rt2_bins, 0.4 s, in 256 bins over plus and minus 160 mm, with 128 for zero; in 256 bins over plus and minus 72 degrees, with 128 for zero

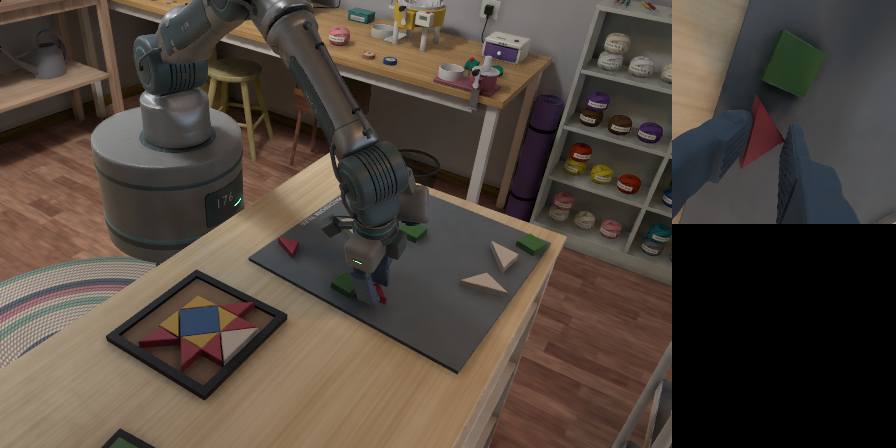R 640 -224 54, 2 29 -96, 6 95 29, 27. Base. Camera 874 -935 676, -34 75 -57, 89 45 6

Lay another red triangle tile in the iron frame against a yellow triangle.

0 70 79 138 129 128 72 189 128 128 128
